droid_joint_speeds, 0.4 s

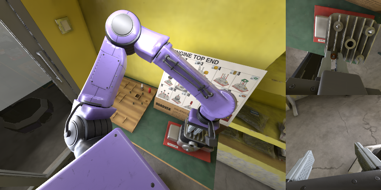R joints 16 27 53 51 -59 -52 37, -100 -287 486, -82 0 -57, 0 100 0, 94. L joints 132 22 58 116 -37 -76 122, 389 41 1029, 1 0 -100, 42 -91 0, 14. Torso joints 777. Base. Head 48 50. Camera 102 57 1489, 43 47 -77, 74 -68 0

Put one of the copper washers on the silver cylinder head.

[0.00, 0.00, 0.00, 0.00, 0.00, 0.00, 0.00, 0.00, 0.00, -0.01, -0.01, 0.00, -0.01, 0.01, 0.00, 0.88, 0.000, 0.000, 0.000, 0.000, 0.00, 0.00]
